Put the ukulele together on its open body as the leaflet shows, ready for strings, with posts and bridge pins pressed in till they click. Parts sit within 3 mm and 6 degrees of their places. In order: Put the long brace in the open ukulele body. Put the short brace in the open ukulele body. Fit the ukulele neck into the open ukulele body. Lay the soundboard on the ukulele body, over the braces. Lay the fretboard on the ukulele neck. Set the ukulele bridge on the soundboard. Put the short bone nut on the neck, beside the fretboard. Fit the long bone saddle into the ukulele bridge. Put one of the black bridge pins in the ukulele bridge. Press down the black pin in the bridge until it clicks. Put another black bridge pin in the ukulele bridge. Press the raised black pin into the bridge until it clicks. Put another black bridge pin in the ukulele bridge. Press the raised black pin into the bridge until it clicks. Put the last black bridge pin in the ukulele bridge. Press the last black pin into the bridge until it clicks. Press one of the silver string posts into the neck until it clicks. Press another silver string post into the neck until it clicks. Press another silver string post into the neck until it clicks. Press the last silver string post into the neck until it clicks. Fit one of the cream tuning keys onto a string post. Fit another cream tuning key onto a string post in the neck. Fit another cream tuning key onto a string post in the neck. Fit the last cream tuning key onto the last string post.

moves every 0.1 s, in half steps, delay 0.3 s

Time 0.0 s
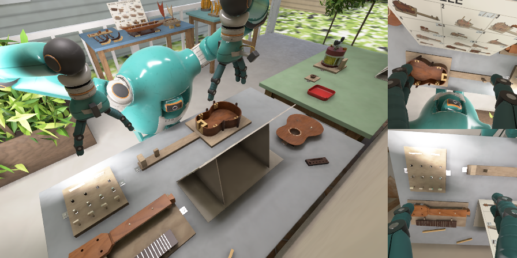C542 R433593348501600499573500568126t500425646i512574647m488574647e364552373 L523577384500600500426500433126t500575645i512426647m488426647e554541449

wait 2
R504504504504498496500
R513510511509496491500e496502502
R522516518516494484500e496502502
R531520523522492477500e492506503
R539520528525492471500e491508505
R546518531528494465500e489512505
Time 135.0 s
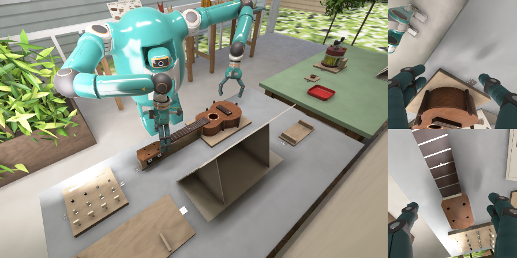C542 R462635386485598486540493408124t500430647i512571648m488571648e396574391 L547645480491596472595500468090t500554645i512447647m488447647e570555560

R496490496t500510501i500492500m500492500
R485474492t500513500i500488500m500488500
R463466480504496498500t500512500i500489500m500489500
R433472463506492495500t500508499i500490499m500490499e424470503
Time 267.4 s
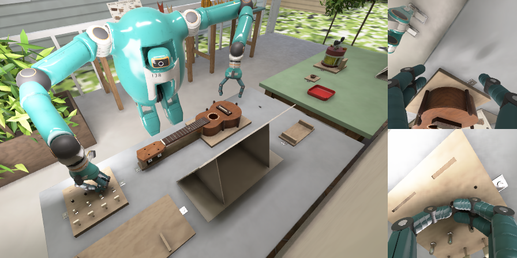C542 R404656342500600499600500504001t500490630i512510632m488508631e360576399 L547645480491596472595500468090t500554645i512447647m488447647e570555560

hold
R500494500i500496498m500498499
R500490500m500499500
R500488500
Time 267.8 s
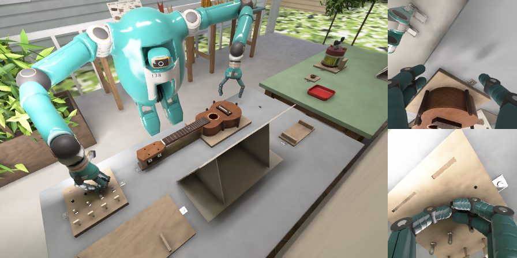C542 R404656342500600499600500504001t500490629i512509631m488507629e360576399 L547645480491596472595500468090t500554645i512447647m488447647e570555560

R500490500
R500492500
hold
R500500500
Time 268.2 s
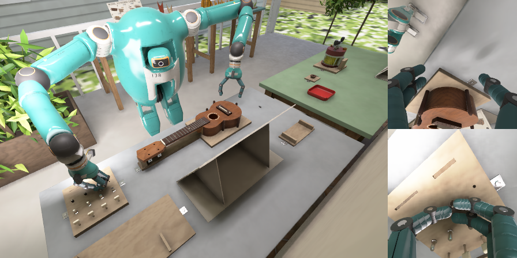C542 R404654342500600499600500504000t500490629i512510631m488506629e359575399 L547645480491596472595500468090t500554645i512447647m488447647e570555560

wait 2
R498502502
R497502506
R495500507
R494500505
hold
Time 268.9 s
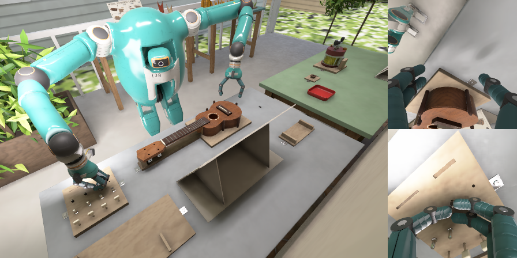C542 R404653342500600499600500504000t500490629i512510631m488506629e359574399 L547645480491596472595500468090t500554645i512447647m488447647e570555560

hold
hold
hold
R500502500
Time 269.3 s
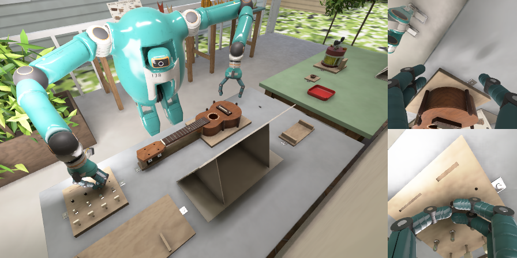C542 R403653343500600499600500504000t500490629i512510631m488506629e358574400 L547645480491596472595500468090t500554645i512447647m488447647e570555560

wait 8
R500502500
hold
hold
hold
hold
R500502500
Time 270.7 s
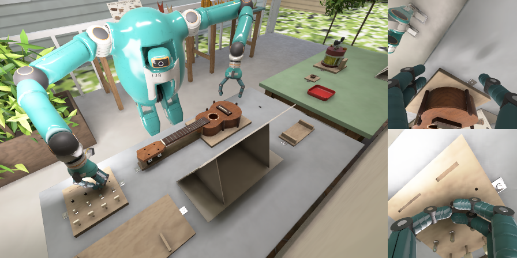C542 R403654343500600499600500504000t500490629i512510631m488506629e358574400 L547645480491596472595500468090t500554645i512447647m488447647e570555560

hold
Rt500503499i500495497
hold
hold
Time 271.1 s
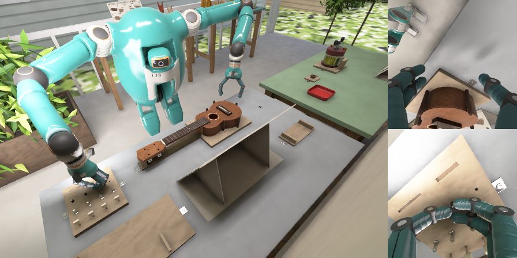C542 R403654343500600499600500504000t500490629i512510631m488506629e358574400 L547645480491596472595500468090t500554645i512447647m488447647e570555560

R502490502
R507476505500498500500
R524460517500494500500
R544454531500490500500
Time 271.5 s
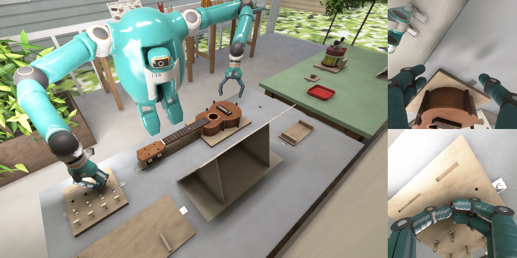C542 R403654344500600499600500504000t500490630i512510631m488506629e358574400 L547645480491596472595500468090t500554645i512447647m488447647e570555560

R566456549500486500500
R584462563500484500500
R594470568500482500500e529490487
R597474569502480500500
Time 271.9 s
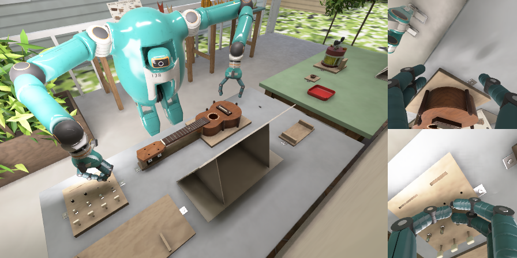C542 R410645349500600499600500509000t500490630i512509631m488506629e357571400 L547645480491596472595500468090t500554645i512447647m488447647e570555560

R597478571502480500500
R599480571502482500500
R599482571500482500500
R597484571500482500500
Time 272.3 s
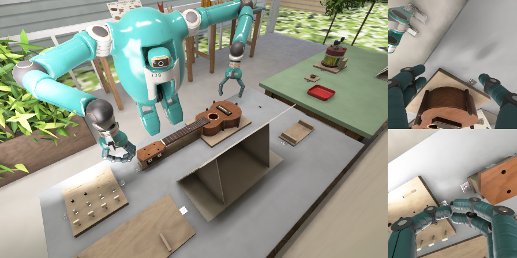C542 R431639364500600499597500523000t500490630i512509631m488506629e363569397 L547645480491596472595500468090t500554645i512447647m488447647e570555560

R597486573502484500500e579504485
R599486571502484500500
R599486571500484500500
R599490571500484500500
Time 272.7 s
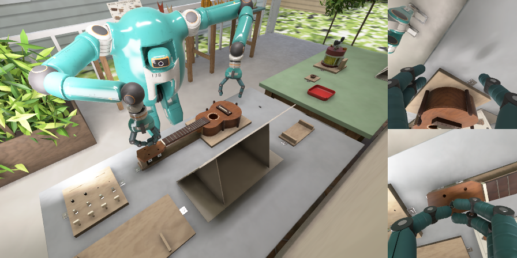C542 R452635380500600499593500536000t500490630i512509631m488506629e376571393 L547645480491596472595500468090t500554645i512447647m488447647e570555560

R599490571500484498500
R597490573500484500500
R597490573500484500500e605496520
R599492571500484498500
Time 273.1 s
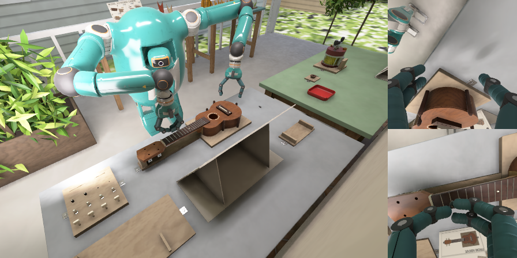C542 R474632396500600499588500548000t500490630i512509631m488506629e397573391 L547646480491596473595500468090t500554645i512447647m488447647e570555560

R599494571500484498500
R599496573502482500500
R599496573500480500500
R597500571500480498500
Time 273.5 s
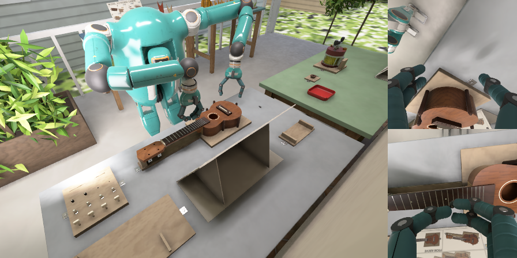C542 R496630412500600499582500558000t500490630i512509631m488506629e420573396 L547645480491596472595500468090t500554645i512447647m488447647e570555560

R595506570500482498500
R592510566500482498500
R579518557500482498500e573496574
R562524545500486498500
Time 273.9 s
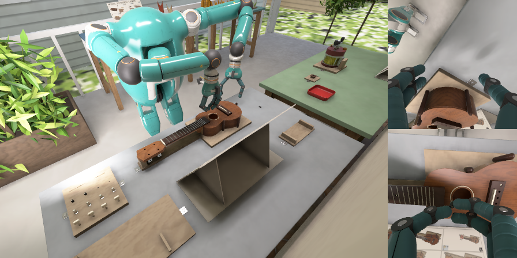C542 R517630428500600500572500569000t500490630i512509631m488506629e442573408 L547645480491596473595500468090t500554645i512447647m488447647e570555560

R539524528500492498500
R520522514500496498500
R507514505
hold
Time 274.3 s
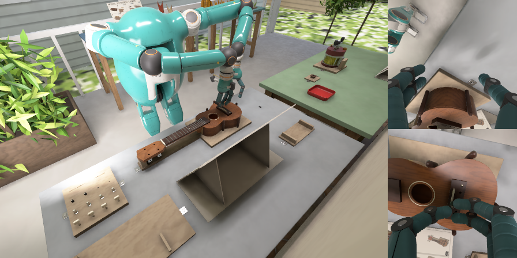C542 R533634440500600500564500577000t500490630i512509631m488506629e459573425 L547646480491596472595500468090t500554645i512447647m488447647e570555560

hold
hold
R500502502498500500500
R501504506496500500500
R501502508494500501500
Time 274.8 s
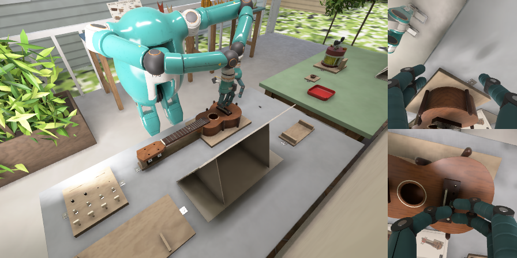C542 R535637441501600500563500578000t500490630i512509631m488506629e461574428 L547645480491596472595500468090t500554645i512447647m488447647e570555560

R501502508
R500502504498500500500
hold
hold
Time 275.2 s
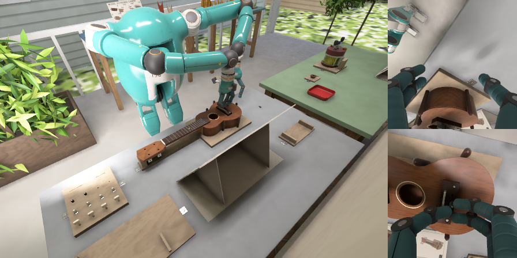C542 R535637442500600497563502578000t500490630i512509631m488506629e462574429 L547645480491596472595500468090t500554645i512447647m488447647e570555560

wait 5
R500502500
hold
hold
hold
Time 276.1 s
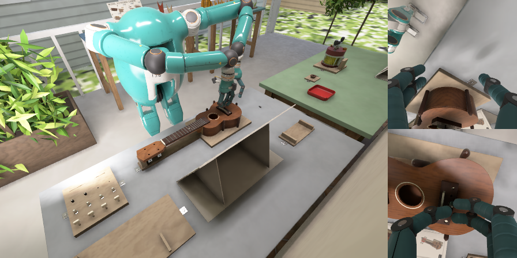C542 R535637442500600496563503578000t500490630i512509631m488506629e462574429 L547645480491596472595500468090t500554645i512447647m488447647e570555560

hold
hold
R500502500
hold
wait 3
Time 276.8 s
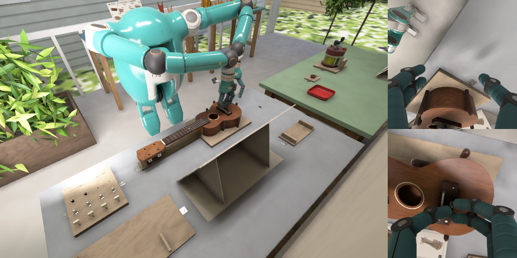C542 R535638442500600496563503578000t500490630i512509631m488506629e462574429 L547645480491596472595500468090t500554645i512447647m488447647e570555560

hold
R500502500
hold
hold
R500504500
hold
R500504500
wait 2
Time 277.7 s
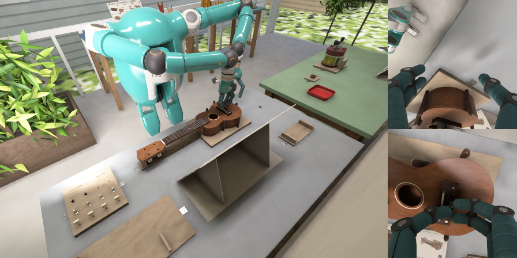C542 R535638442500600496563503578000t500490630i512510631m488506629e462575429 L547645480491596472595500468090t500554645i512447647m488447647e570555560

R500504500
R500506500
hold
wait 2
R500500500
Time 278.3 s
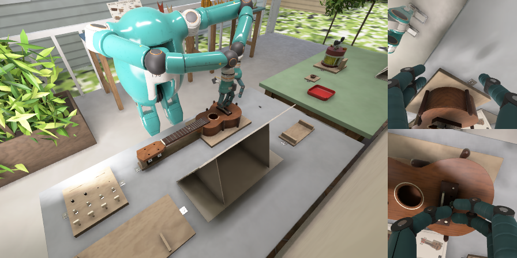C542 R535638442500600496563503578000t500490630i512510630m488506629e462575429 L547645480491596472595500468090t500554645i512447647m488447647e570555560

hold
R500498500
R500496500
R500496500
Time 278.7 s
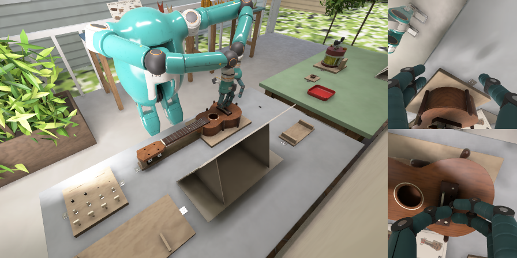C542 R535638442500600496563503578000t500490630i512510631m488506629e462575429 L547645480491596472595500468090t500554645i512447647m488447647e570555560

R500496500
hold
hold
hold
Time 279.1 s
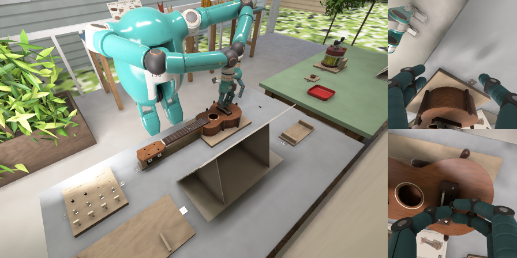C542 R535638442500600496563503578000t500490630i512510631m488506629e462575429 L547645480491596472595500468090t500554645i512447647m488447647e570555560

R498484496
R489470491500502500500
R469464477500508500500t500503498i500496499
R447466460500514500500
R425476440500516500500
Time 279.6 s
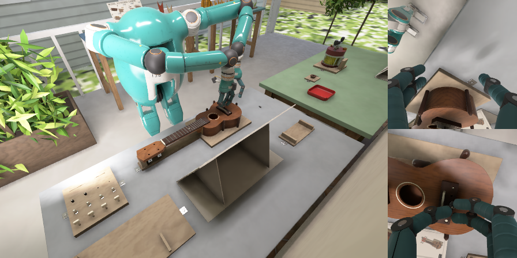C542 R535636442500600496563503578000t500490630i512510631m488506629e462574429 L547645480491596472595500468090t500554645i512447647m488447647e570555560

R409486430502518500500e414494415
R403494427502520500500e404496420
R401500427502520500500
R403506427502518502500
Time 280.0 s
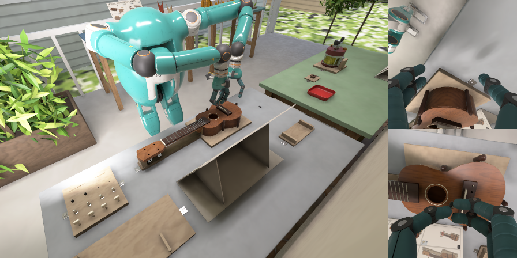C542 R524629434501600496569503572000t500490630i512510631m488506629e452571416 L547645480491596472595500468090t500554645i512447647m488447647e570555560

R403504427502518502500
R403506427500518502500
R403510427500516502500
R403510427502516500500e397496476
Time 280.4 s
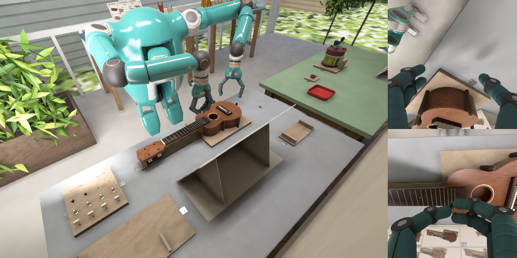C542 R502629417501600497579501561000t500490630i512510631m488506629e430572400 L547646480491596472595500468090t500554645i512447647m488447647e570555560

R403512427502516500500e397492484
R405512426500516500500
R405512426500516500500
R403514427500516500500
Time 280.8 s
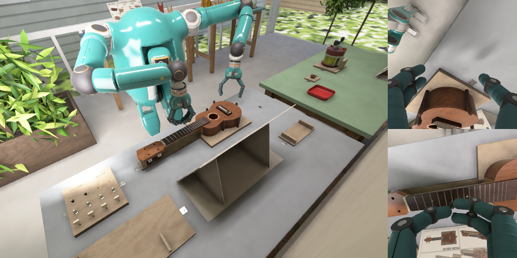C542 R481630401501600497587501550000t500490630i512510631m488506629e406572392 L547645480491596472595500468090t500554645i512447647m488447647e570555560

R403514427500516502500
R405516426500516502500
R405518426500516500500
R405518428500516500500e434488518
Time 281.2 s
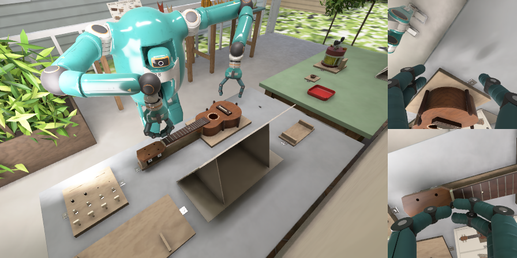C542 R459633385501600497592500539000t500490630i512510631m488506629e384571392 L547645480491596472595500468090t500554645i512447647m488447647e570555560

R403520427500518500500e444488517
R405522426502518500500e452494518
R405526428502518500500e461500515
R409526430500518500500e469502514
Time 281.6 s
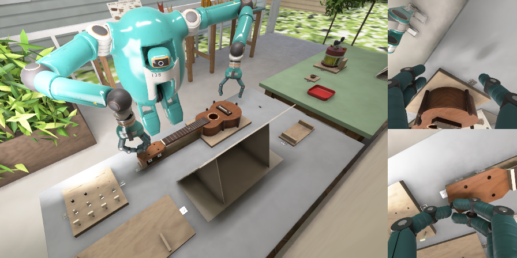C542 R438637368501600498596500528000t500490630i512510631m488506629e368569395 L547645480491596472595500468090t500554645i512447647m488447647e570555560

R412534436500518500500e481510508
R429534444498516500500
R445540458498514502500
R467534474500508500500
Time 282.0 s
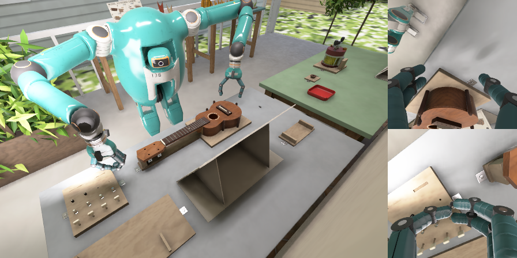C542 R417642353501600499599500514000t500490630i512510631m488506629e360569398 L547646480491596472595500468090t500554645i512447647m488447647e570555560

R482526486500504500500
R493514495
hold
hold
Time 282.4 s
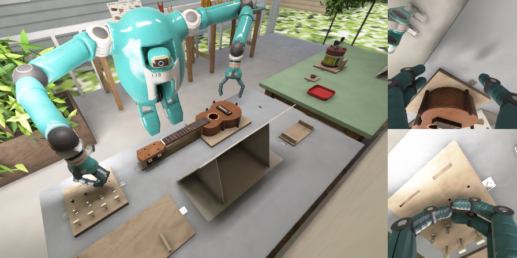C542 R405650343501600500600499504000t500490630i512510631m488506629e359573399 L547645480491596472595500468090t500554645i512447647m488447647e570555560

R500506500
R500510498498500500500
R500508500
hold
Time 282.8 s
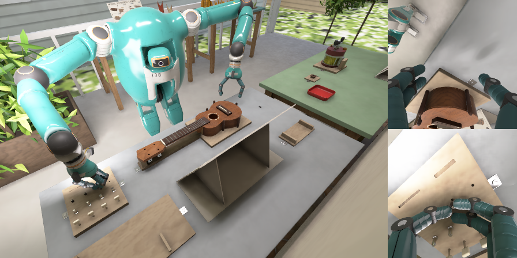C542 R404652342501600499600499503000t500490630i512510631m488506629e359574399 L547645480491596472595500468090t500554645i512447647m488447647e570555560

R500504500
R500510498
R500512500
R502510500
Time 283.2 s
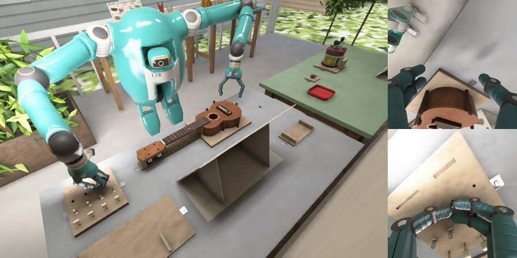C542 R404653342500600498600500503000t500490630i512510631m488506629e359574399 L547645480491596472595500468090t500554645i512447647m488447647e570555560

R500508500t500501499i500499499
R500504500t500499500i500501500m500501500
R500500500t500497500i500502500m500502500
Rt500496500i500504500m500504500
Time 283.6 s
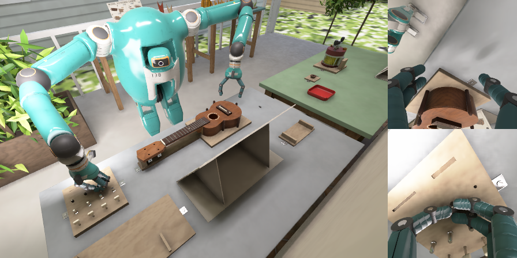C542 R404656342501600498600500503000t500490630i512510631m488506629e359576399 L547645480491596472595500468090t500554645i512447647m488447647e570555560

Rt500495500i500505500m500507501
hold
Ri500502499m500505501
hold
